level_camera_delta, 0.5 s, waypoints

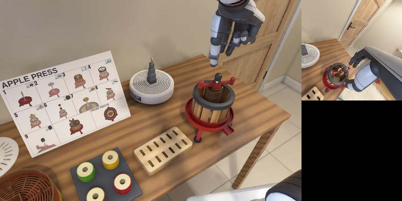R 211 337 559, 0 100 0, 60 0 80, 61, tips 21 25 177, 34 107 178, 9 107 178, -14 57 94, -31 56 84. Base. Camera 711, 0 69 72, 100 0 0

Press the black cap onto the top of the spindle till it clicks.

done
